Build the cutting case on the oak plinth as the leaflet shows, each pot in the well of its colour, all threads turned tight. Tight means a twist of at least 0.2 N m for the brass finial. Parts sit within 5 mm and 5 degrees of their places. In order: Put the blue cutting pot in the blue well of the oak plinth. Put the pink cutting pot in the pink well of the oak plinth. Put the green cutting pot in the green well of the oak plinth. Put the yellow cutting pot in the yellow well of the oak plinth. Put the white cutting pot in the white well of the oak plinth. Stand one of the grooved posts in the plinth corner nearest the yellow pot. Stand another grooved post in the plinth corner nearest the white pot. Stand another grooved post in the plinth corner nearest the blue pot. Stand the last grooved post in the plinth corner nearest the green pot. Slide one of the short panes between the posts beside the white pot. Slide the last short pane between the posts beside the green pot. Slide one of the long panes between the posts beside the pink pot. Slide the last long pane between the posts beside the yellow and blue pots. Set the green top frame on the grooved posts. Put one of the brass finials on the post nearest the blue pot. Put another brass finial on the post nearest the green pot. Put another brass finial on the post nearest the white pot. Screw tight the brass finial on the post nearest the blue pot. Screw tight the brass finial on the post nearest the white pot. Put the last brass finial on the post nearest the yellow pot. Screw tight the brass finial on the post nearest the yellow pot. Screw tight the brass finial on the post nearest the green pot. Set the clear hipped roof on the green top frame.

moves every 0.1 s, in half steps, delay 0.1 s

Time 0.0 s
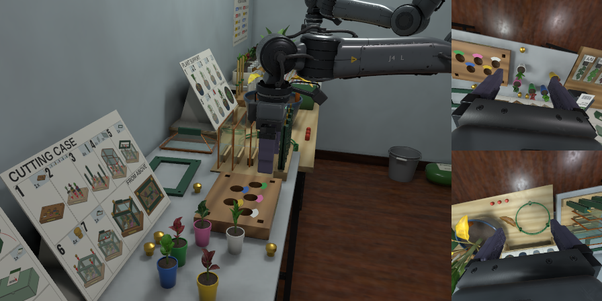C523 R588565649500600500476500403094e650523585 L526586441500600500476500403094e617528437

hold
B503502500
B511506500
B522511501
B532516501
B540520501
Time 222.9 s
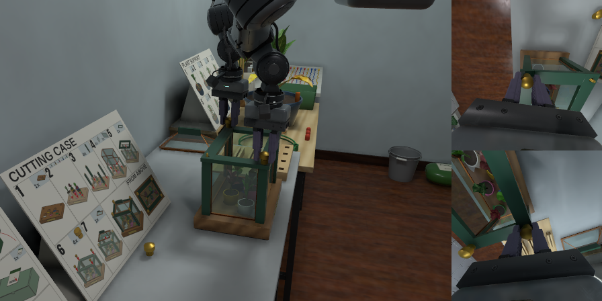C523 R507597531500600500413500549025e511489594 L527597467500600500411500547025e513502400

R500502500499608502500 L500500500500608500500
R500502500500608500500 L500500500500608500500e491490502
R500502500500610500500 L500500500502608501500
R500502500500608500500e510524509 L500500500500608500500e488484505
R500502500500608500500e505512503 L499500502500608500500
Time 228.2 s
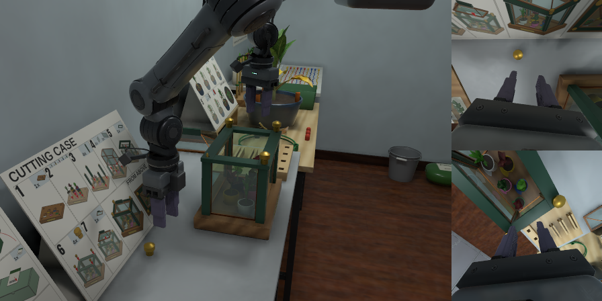C523 R528586526500600500418500558042e507474583 L470628447501600500536500593042e508506409

R520500495500400500500e496480468 L462538486499452502500
R522502494500400500500e497476464 L475524491499468502500
R522502494500400500500 L487510494499484502500
R522500495500400500500 L497504497
R522500495500400500500 L498500499500500500500
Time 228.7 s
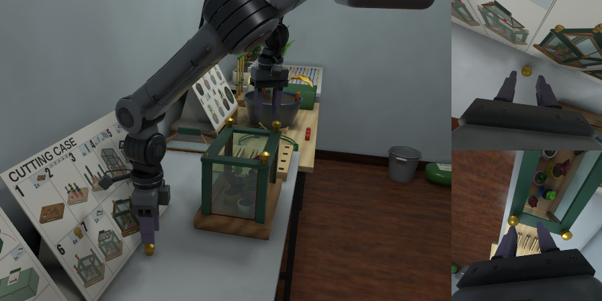C523 R534587525500600500406500465042e506468574 L462636444500600500504500600042e508514418

R522500495500400500500
R522500495500400500500e501490471
R520500493500406500500e499514496
R516500496500426500500e499520504
R511500497500448500500
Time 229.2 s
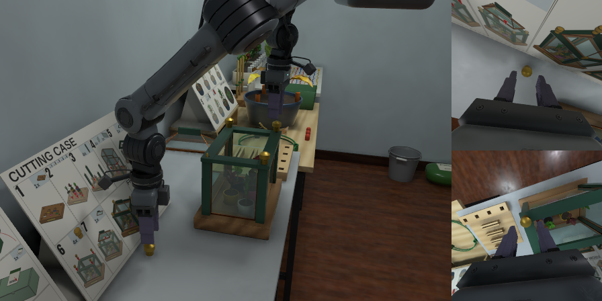C523 R540587523500600499471499404042e506467567 L462636444500600500504500600042e508514418

R504500499500474500500
hold
hold
hold
L498512499
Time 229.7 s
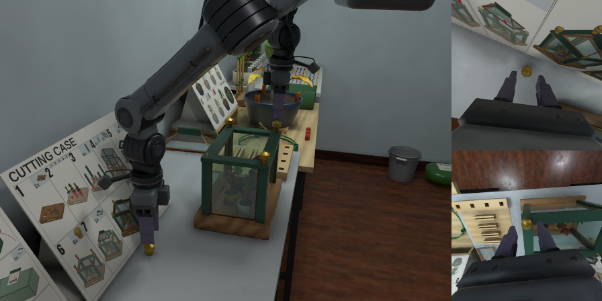C523 R541587523500600499488499401042e506467567 L462635444500600500504500600042e508514417

L496524501
L498534501
L498538499
L501534498
R500500500500498500500 L500524500
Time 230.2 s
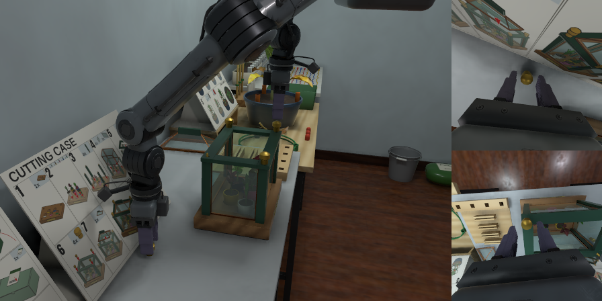C523 R541587523500600499488499401042e506467567 L461643444501600500504500600042e508519424

L500512500
hold
hold
L500500500499500502460
L500500500500500500460
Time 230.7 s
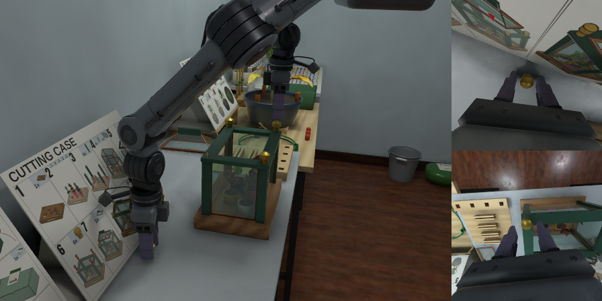C523 R541587523500600499489499401042e506467566 L462646444500600500504500600042e509521427

L500500500500500500460
hold
hold
hold
L500500500500500500471
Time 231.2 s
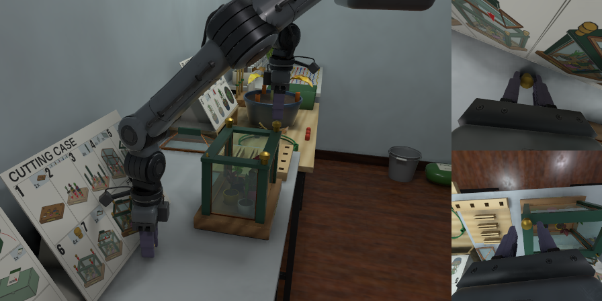C523 R541587523500600499489499401042e506467566 L462646444500600500504500600026e509521426

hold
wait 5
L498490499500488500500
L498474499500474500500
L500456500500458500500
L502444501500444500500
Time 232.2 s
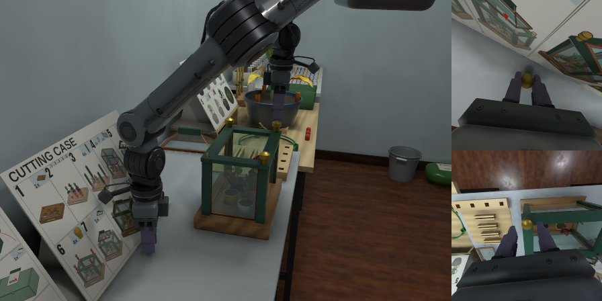C523 R541587523500600499489499401042e506467567 L462640444500600500485500599025e509519421

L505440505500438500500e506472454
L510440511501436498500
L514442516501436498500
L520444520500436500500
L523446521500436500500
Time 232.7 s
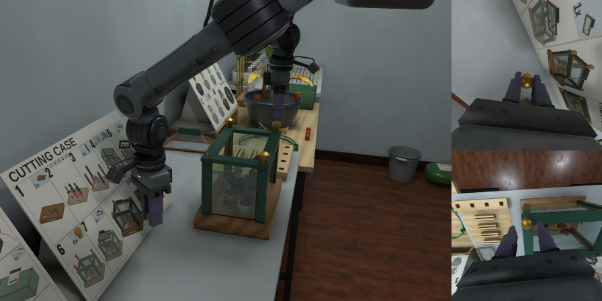C523 R541587523500600499489499401042e506467566 L464625447500600500435500576025e511513411

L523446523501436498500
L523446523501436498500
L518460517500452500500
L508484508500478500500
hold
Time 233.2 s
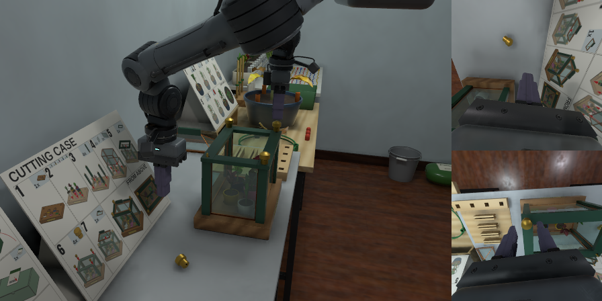C523 R541587523500600499489499401042e506467566 L470612452499600500406500533000e515512403

hold
L502508494498490501540
L506516487493476502540
L512528478489460501540
L514540473487446501540
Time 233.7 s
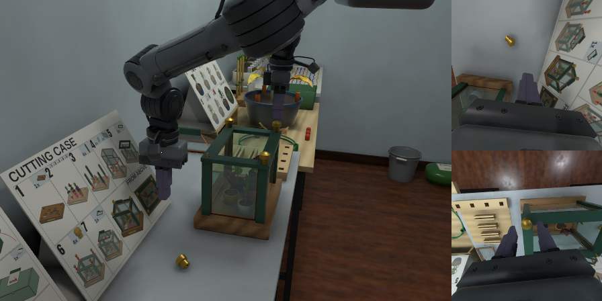C523 R541587523500600499489499401042e506467566 L470615450499600496402500520000e515513404

L516544469485440500540
L518542470486440498528
L518542470486440496500
L518542470485440496500
L518542472485440494500
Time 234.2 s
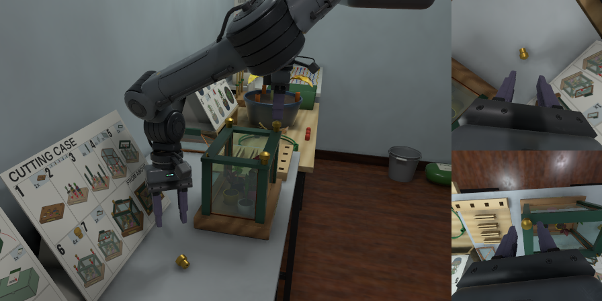C523 R541587523500600499489499401042e506467566 L475627442507599484407500463044e517520409

L518540472487444493500
L514532479491456494500
L510520486495470495500
L504508493497486497500
L501502498498496499500
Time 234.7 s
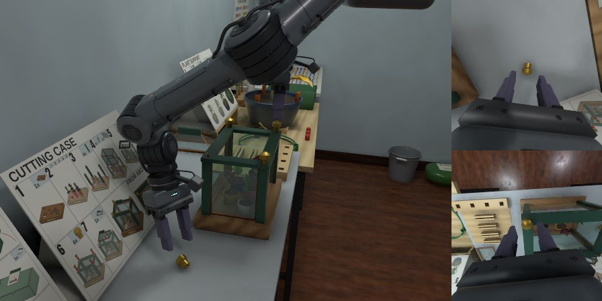C523 R541587523500600500489499401042e506467566 L479635436520596481430500428044e516526419

L500500500
hold
L501502498
L503514497
L505526495500502500500
L508536494
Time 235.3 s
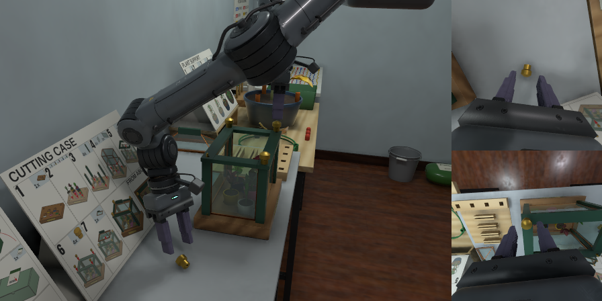C523 R541587523500600499489499401042e506467566 L479637435520596481430500428044e517527420

L508542492500502500500
L508536492
L505524495
L501512496
hold
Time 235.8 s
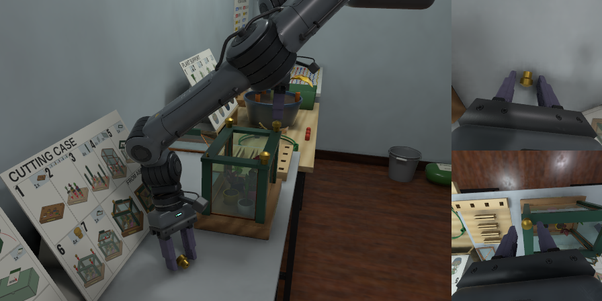C523 R541587523500600499489499401042e506467566 L481646434520596480430500429044e518530425

hold
L500500500500500500460
L500500500500500500460
L499500502500500500460
hold
L500500500500500500470
hold
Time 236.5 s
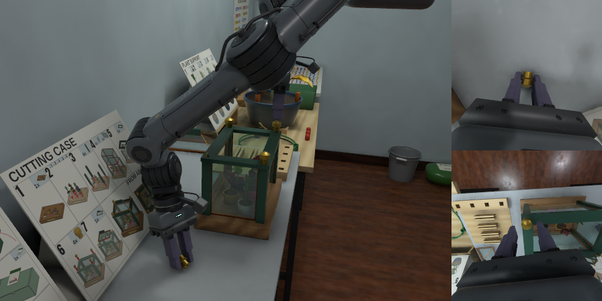C523 R541587523500600499489499401042e506467566 L481646434520596480430500429025e518530425

hold
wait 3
L500480500
L500458500501502502500
L499436504507506506500
L501422513513508512500
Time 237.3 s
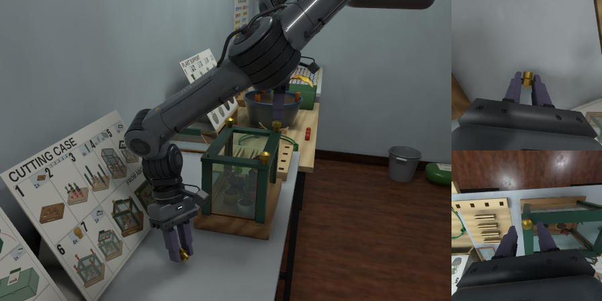C523 R541587523500600499489499401042e506467566 L481640434518596481429499430025e518528420

L503416521522512518500e534458395
L504416532531518523500
L504414538536522526500
L507408543542524530500
L508402548546526529500
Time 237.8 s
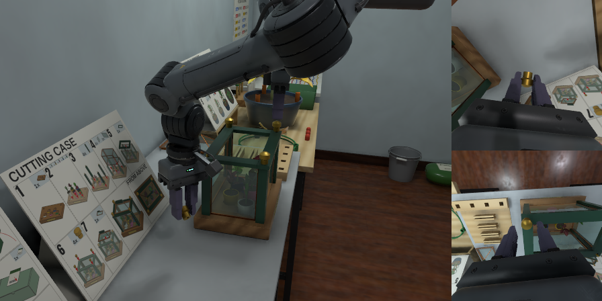C523 R541587523500600499489499401042e506467566 L482616442496600506419500442025e529517392

L509398550549528527500
L512404557551528526500
L517416569554528523500
L524434583556528521500
L529454595557528519500
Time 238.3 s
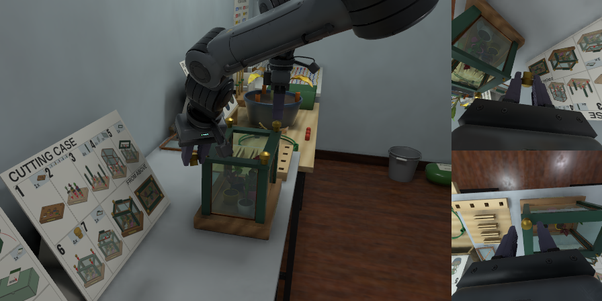C523 R541587523500600499489499401042e506467566 L486591458481583553406501465025e546502374

L531478593552524516500
L526502575541518511500e498534516
L516518548525512507500
L505526520512504503500
L503524503
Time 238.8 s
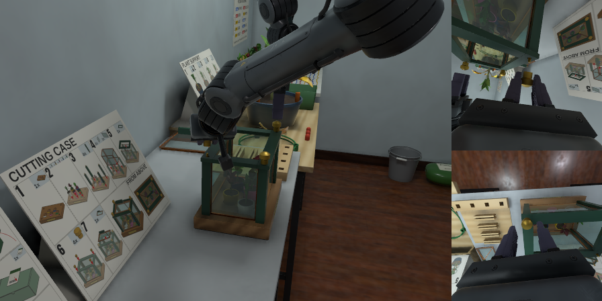C523 R541587523500600499489499401042e506467566 L493589477485556581402500482025e548507375

L500512500500500500500
L498502499
hold
hold
L498504499
L498508499
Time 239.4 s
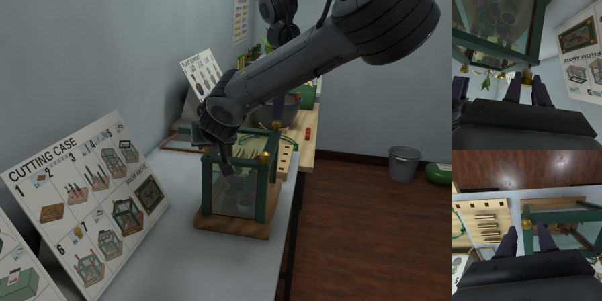C523 R541587523500600499489499401042e506467566 L493591478485556581402500482025e548509376

L498510499
L500510500
L500508500
L500508500
hold
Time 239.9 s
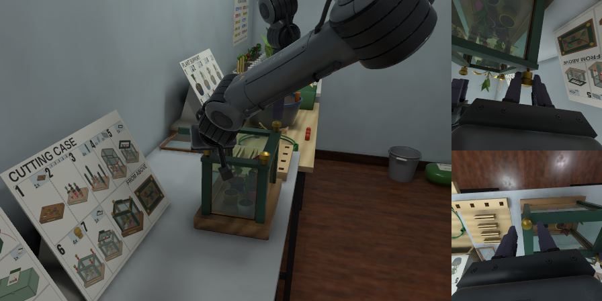C523 R541587523500600499489499401042e506467566 L493594478485556582402500482025e548511377

hold
L500502500500500500517
hold
hold
hold
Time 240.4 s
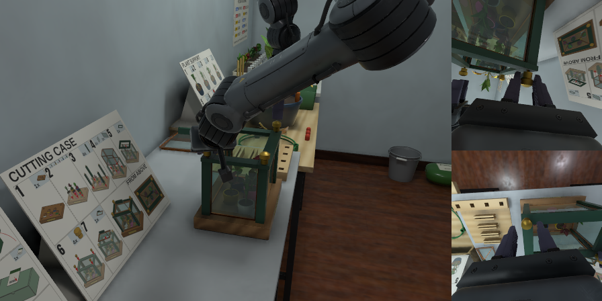C523 R541587523500600499489499401042e506467566 L493595477485556582402500482035e548511377

L500500500
hold
L500496500
L500482500
L498470499496496499500
L496472499483480495500
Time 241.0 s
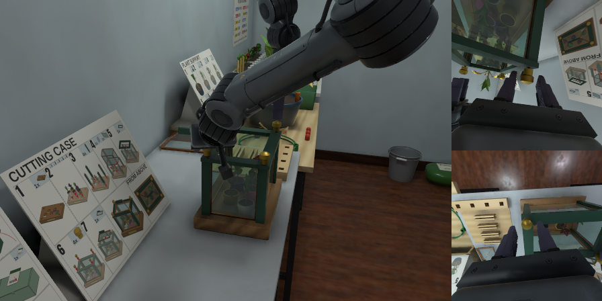C523 R541587523500600499489499401042e506467566 L493592478485556581402500482042e548510377

L494480498469464492500
L494490498464458486500
L495496497465456484500
L497498497466454481500
L499498496467456477500
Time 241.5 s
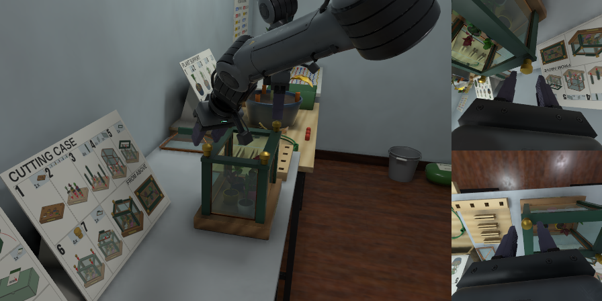C523 R541587523500600499489499401042e506467566 L491588477469579553414501449042e548508376

L499498496467456475500
L501500496470456473500
L502500499473456470500e409532585
L502498499476456467500e398504589
L502496499480458468500e399470577
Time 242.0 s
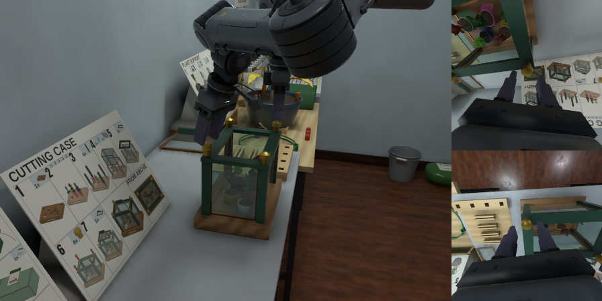C523 R541587523500600500489499401042e506467566 L492588476477596517444501417042e531517391

L505496497482462468500e405440562
L505498495484468473500e425436548
L505498497489476478500e451452535
L504498499494484484500
hold
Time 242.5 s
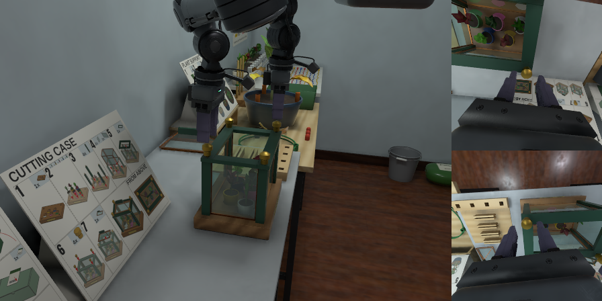C523 R541587523500600499489499401042e506467566 L493587476498600500471500404042e510505406

L502500501
hold
hold
R500510500 L500510500e496492499
R501520498 L500522500e496494501
R502528499 L500530500e495494503
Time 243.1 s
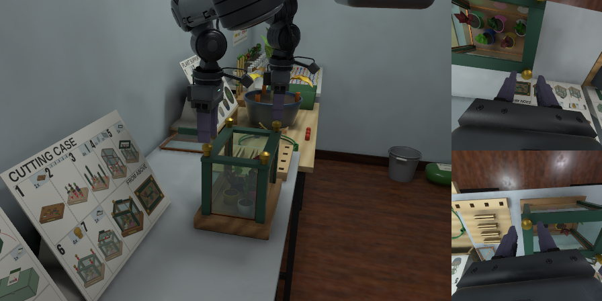C523 R541588523500600499489499401042e506468566 L493588476500600500473500404042e508504407

R502534501 L502534501e493490504
R500530500 L500530500e495494505
R500520500 L500522500e497498503
R500510500 L500512500e498498499
R500504500
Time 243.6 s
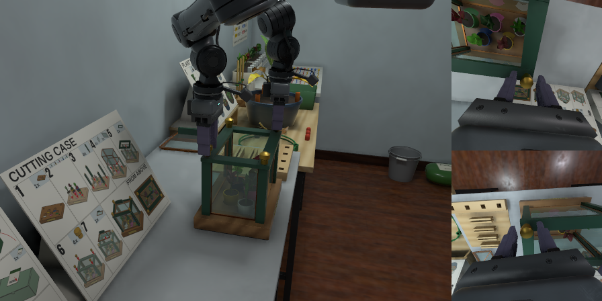C523 R541596523500600500489500401042e506475565 L493596476500600500472500404042e507502409

hold
R500500500500500500460 L500498500500500500460
R500500500500500500460 L500498500500500500460
R500500500500500500460 L500500500500500500460
hold
hold
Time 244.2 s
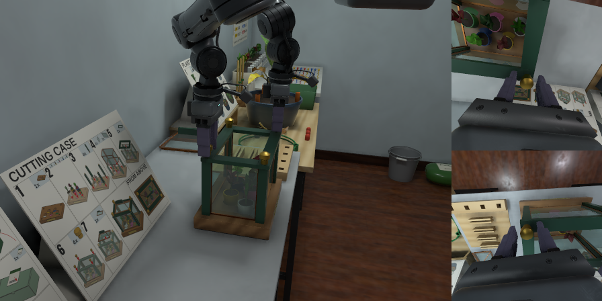C523 R541596523500600500489499401042e506475565 L493596476500600500472500404035e506502409

L500500500500500500472
hold
hold
R500500500500500500472
hold
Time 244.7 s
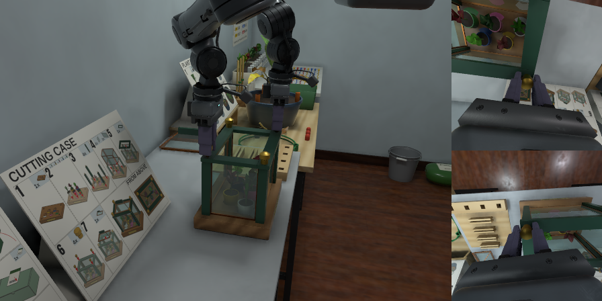C523 R541596523500600499488499401025e506475565 L493596476500600500472500404025e507502409

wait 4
R501500498500546500500 L500500500500546500500
R501502498500592500500e502552548 L500502500500592500500
R500502500500606500500 L500502500500606500500
R500502500498608499500 L500502500500608500500
R500502500498608499500 L500502500500608500500e491482504
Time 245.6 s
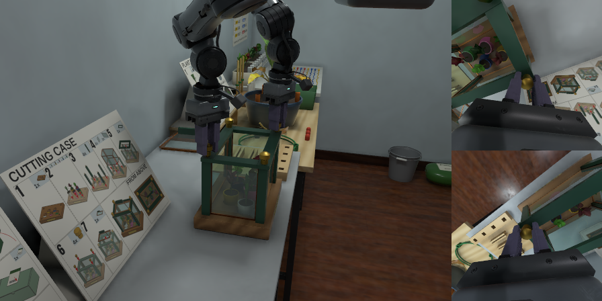C523 R541596523500600500430500428025e507483572 L493596476500600500419500441025e506500409

R500502500500608500500 L500502500500608500500
R500502500500608500500 L502502501500608500500
R500502500498608499500 L502502501500608500500e490480508
R500502500498608499500 L502502501500608500500
R500502500500608500500 L502502501500608500500
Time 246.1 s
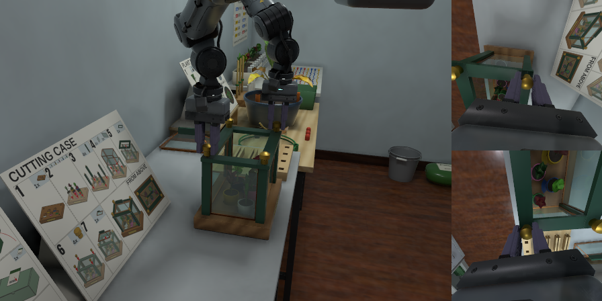C523 R541596523500600500403500524025e509491579 L493596476500600500408500540025e503495410

R502502501501608498500 L502502501500608500500e489478510
R502502501498608499500e506514510 L502502501501608498500
R502502501500608500500 L502502501501608498500
R502502501501608498500 L502502501500608500500
R502502501498608499500 L502502501500608500500
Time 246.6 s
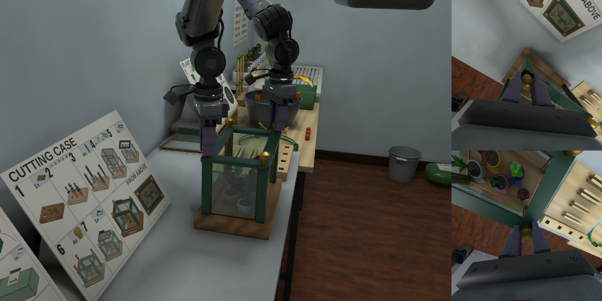C523 R541596523500600500472500596025e511498583 L493596476500600500488500599025e500489413

R502502501498608499500e506512508 L502502501500608500500e493476513
R501502498498608499500e500498500 L502502501500608500500
R501502498498608499500e497492497 L500502500500608500500
R501502498498608499500 L500502500500608500500
R501502498498608499500e500498500 L500502500500608500500
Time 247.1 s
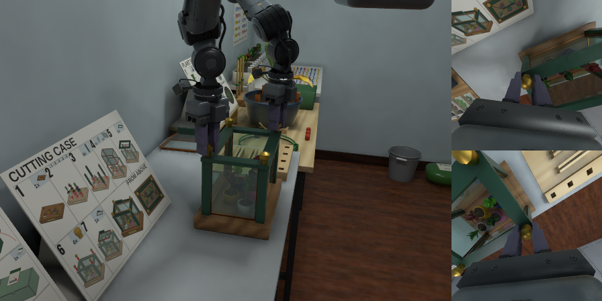C523 R541596523500600500569500573025e512500584 L493596476500600500580500560025e498483416

R501502498498608499500e498494499 L502502501500608500500e499494504
R500502500498608499500e503504505 L502502501500608500500
R500502500500608500500e500500500 L500502500500608500500e502504494
R500502500500608500500e501504502 L500502500501608498500
R500502500500608500500e505510505 L500502500501606498500
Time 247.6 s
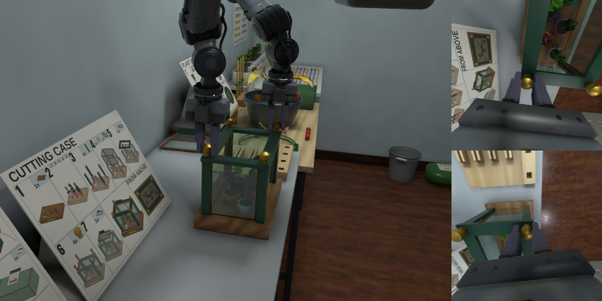C523 R541596523500600500597500478025e512500584 L493596476500600500592500462025e497481418

R500502500498600499500e500498500 L500502500500600500500
R500502500498562499500 L500502500500562500500
hold
R501502498500502500500 L500502500500502500500
hold
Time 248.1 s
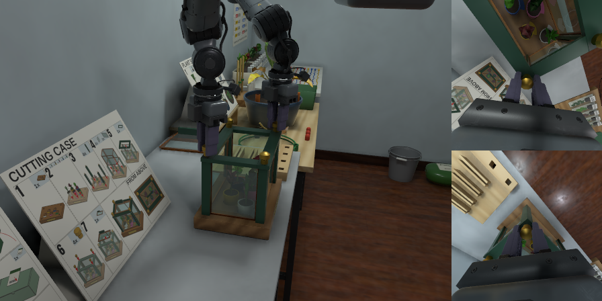C523 R541596523500600500569500427025e512500585 L493596476500600500556500417025e496477421

hold
R500500500500500500500
hold
hold
hold
R500500500500500500510 L500502500500498500510
R500500500500500500508 L500502500500498500508
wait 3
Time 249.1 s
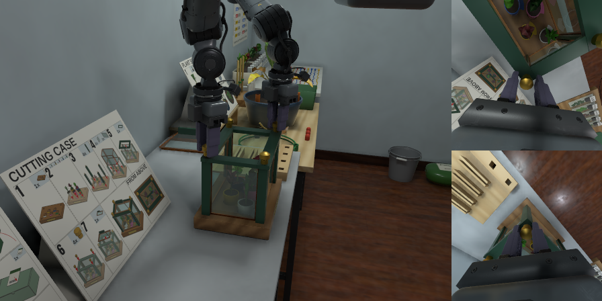C523 R541596523500600500568500427030e512500584 L493596476500600500556500417034e496477421

hold
R500500500500496500500 L500500500500498500500
R500500500500462500500 L500500500500464500500
R502502501500418500500 L500500500500418500500
R502502501500398500500e489474487 L500500500500396500500
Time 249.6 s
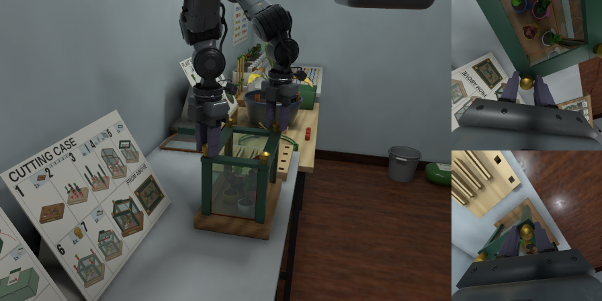C523 R541596523500600500588500452033e511499584 L493596476500600500579500438033e496480419

R500500500500394500500 L500500500500394500500
R498500499500392500500 L500500500500392500500
R501500498500392500500e489470480 L500500500500392500500
R502500501500392500500 L500500500500392500500e507516489
R498500499500392500500 L500500500500392500500
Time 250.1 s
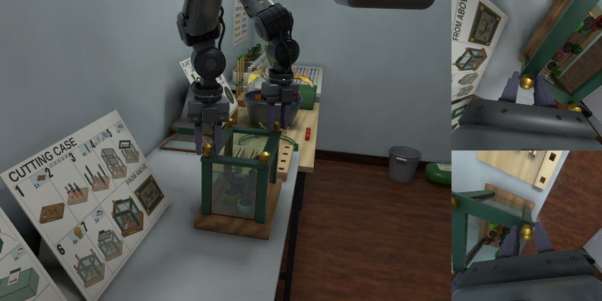C523 R541596523500600500591500542033e509492579 L493596476500600500596500526033e499485415

R500500500500392500500 L500500500500392500500
R500500500500392500500e493466473 L501500498500392500500
R500498500500392500500 L500500500500394500500
R500498500500392500500 L499500502498394499500
R500500500500392500500 L500500500498392499500
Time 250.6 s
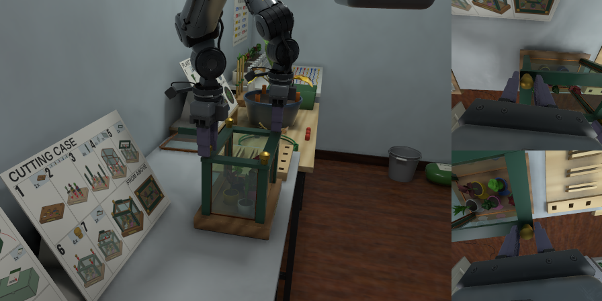C523 R541596523500600500510500600033e507484573 L493596476500600500527500596033e501491411

R500500500500392500500e500492494 L500500500500392500500e508516494
R500500500500394500500 L500500500500392500500
R500500500500394500500e499502504 L499500502500392500500
R500500500500392500500 L500500500500392500500
R502500501500392500500e501506504 L502500501500392500500
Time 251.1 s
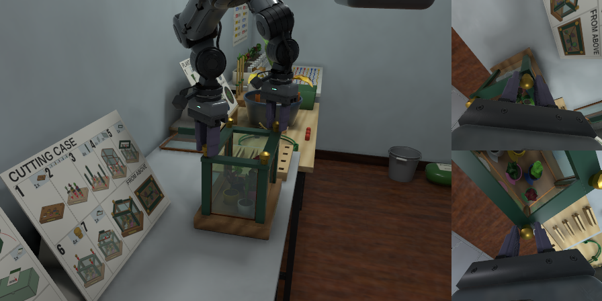C523 R541596523500600500419500559033e506481570 L493596476500600501430500571033e504496410

R500500500500392500500 L500500500498392499500
R500500500500392500500e499498502 L500500500498392499500e504512499
R498498499500392500500e500498500 L500500500500394500500
R500500500500392500500e501502504 L500500500500394500500e500500500
R500500500500392500500e500498500 L500500500500392500500e498496501
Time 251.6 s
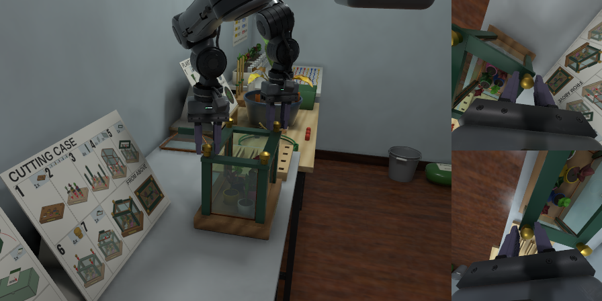C523 R541596523500600500408500460033e506480570 L493596476500600500403500476033e506501409

R500500500500394500500e499502502 L498500501500392500500e500500500
R500500500500392500500e500498500 L501500498500392500500e498496501
R500500500500394500500 L500500500500396500500
R500500500500430500500 L500500500500430500500
R500500500500474500500 L501500498500472500500
